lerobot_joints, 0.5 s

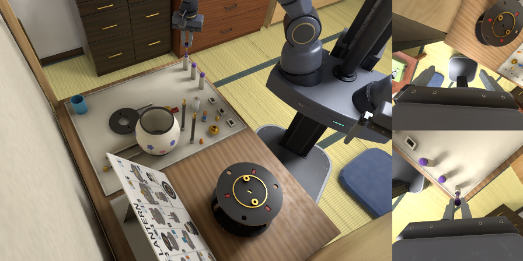R joints 65 16 -11 105 -3 39 -97, 164 -582 146, 0 0 -100, 42 -91 0, 14. L joints -27 21 -5 95 -17 74 28, 430 117 339, 0 0 -100, 0 -100 0, 110. Torso joints 524. Base. Camera 954 -69 861, -51 -28 -81, -55 83 7
{"right_j1.pos": 64.6, "right_j2.pos": 16.1, "right_j3.pos": -10.7, "right_j4.pos": 105.5, "right_j5.pos": -3.3, "right_j6.pos": 39.2, "right_j7.pos": -97.4, "right_grip.pos": 13, "left_j1.pos": -27.1, "left_j2.pos": 20.5, "left_j3.pos": -5.2, "left_j4.pos": 94.5, "left_j5.pos": -17.4, "left_j6.pos": 73.6, "left_j7.pos": 28.2, "left_grip.pos": 100, "t1.pos": 524.1, "forward.pos": 0.0, "left.pos": 0.0, "turn_left.pos": 0.0}

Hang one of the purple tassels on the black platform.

{"right_j1.pos": 53.0, "right_j2.pos": 6.7, "right_j3.pos": -8.5, "right_j4.pos": 111.1, "right_j5.pos": -11.8, "right_j6.pos": 45.0, "right_j7.pos": -79.4, "right_grip.pos": 12, "left_j1.pos": -27.1, "left_j2.pos": 20.5, "left_j3.pos": -5.2, "left_j4.pos": 94.5, "left_j5.pos": -17.4, "left_j6.pos": 73.6, "left_j7.pos": 28.2, "left_grip.pos": 100, "t1.pos": 524.0, "forward.pos": 0.0, "left.pos": 0.0, "turn_left.pos": 0.0}
